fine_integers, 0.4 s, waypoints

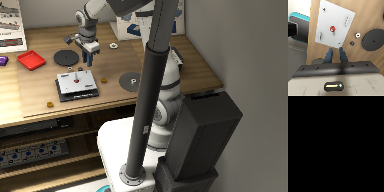R 476 180 134, 0 0 -100, 92 40 0, 22. Base. Camera -541 403 981, 63 -33 -70, -34 -93 13
47644,18011,13404,17217,26231,-22,2221,0,0,0

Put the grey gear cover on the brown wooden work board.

48685,26562,11794,21760,22609,-15,2221,15,0,0
